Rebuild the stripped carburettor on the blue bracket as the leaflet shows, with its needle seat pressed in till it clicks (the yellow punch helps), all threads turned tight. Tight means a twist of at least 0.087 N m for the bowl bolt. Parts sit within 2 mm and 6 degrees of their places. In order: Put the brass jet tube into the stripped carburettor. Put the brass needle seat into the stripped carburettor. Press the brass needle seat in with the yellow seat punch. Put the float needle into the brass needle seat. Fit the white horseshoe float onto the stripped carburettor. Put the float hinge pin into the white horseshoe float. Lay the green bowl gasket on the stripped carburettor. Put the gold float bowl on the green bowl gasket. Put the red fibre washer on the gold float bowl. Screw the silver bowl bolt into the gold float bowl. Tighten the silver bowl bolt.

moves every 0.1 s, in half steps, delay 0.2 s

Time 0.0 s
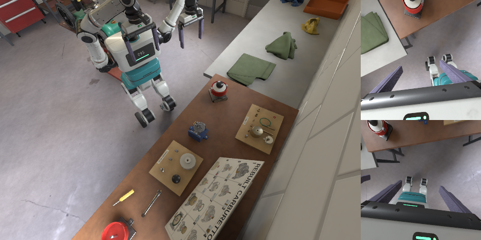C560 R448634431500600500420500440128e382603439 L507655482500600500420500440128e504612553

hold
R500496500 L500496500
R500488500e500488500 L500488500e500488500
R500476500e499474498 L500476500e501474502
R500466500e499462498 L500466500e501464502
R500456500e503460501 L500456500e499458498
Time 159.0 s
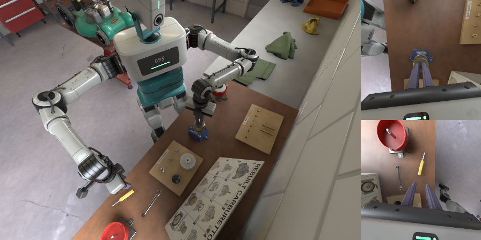C560 R432682281500600500433500574031e379607334 L515686356500600500590500456010e570630406

hold
hold
hold
hold
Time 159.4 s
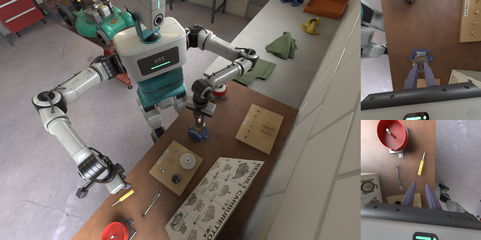C560 R432682281500600500433500574031e379607334 L515686356500600500589500455020e570630406

L500486500
L498470501
L492456509
L484448521500500500540
L477450532
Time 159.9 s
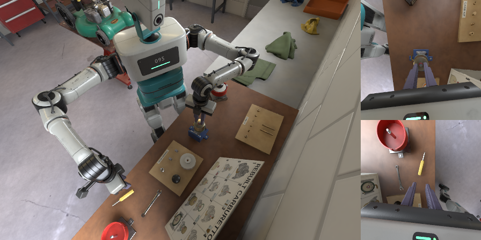C560 R432682281500600500433500574031e379607334 L515681356500600500589500455020e570628406

L473456538e500460504
L477470532e498458504
L486482520e498468504
L493494508
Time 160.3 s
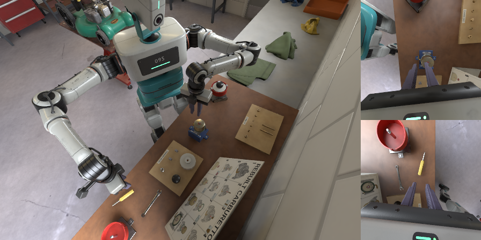C560 R432682281500600500433500574031e379607334 L510671363500600499589499455036e569621406

L499498503
hold
hold
hold
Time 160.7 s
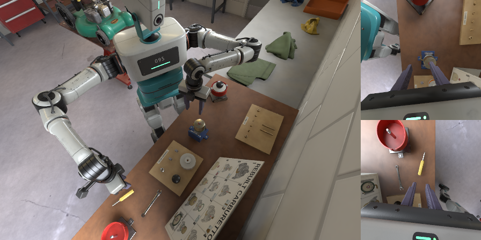C560 R432682281500600500433500574031e379608334 L508669365500600500589500455060e569617407

hold
hold
hold
hold
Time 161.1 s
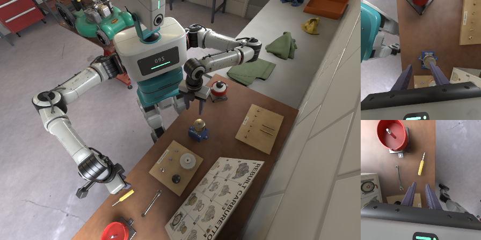C560 R432682281500600500433500574031e379607334 L508669365500600500589500455060e569617407

hold
hold
hold
hold
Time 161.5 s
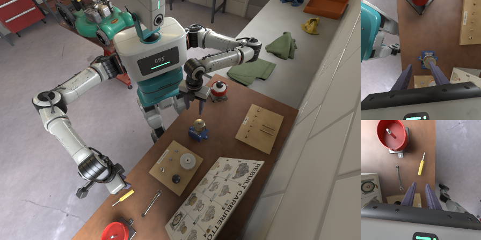C560 R432682281500600500433500574031e379607334 L508669365500600500589500455060e569617407

done
